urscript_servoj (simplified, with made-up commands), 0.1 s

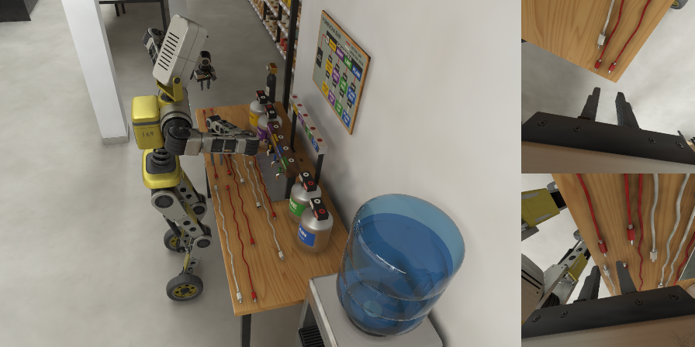R joints 74 -4 -107 110 78 -96 28, 219 15 93, -1 -29 -96, 100 -3 0, 29. L joints 36 118 -63 112 88 -63 -71, 231 579 197, -3 24 -97, -97 -25 -3, 29. Torso joints 436. Base. Camera 65 -1419 1321, 19 72 -67, 97 -22 4
right: servoj([1.2975, -0.0630, -1.8655, 1.9113, 1.3596, -1.6744, 0.4944])
right: rq_move(187)
left: servoj([0.6221, 2.0570, -1.0965, 1.9561, 1.5360, -1.0940, -1.2426])
left: rq_move(188)
set_torso([0.436])
set_base([0.000, 0.000, 0.0000])

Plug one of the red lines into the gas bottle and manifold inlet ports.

right: servoj([1.2829, -0.0703, -1.8808, 1.9025, 1.3445, -1.6649, 0.4994])
right: rq_move(186)
left: servoj([0.5850, 2.0038, -1.1974, 1.9269, 1.4341, -0.9605, -1.2818])
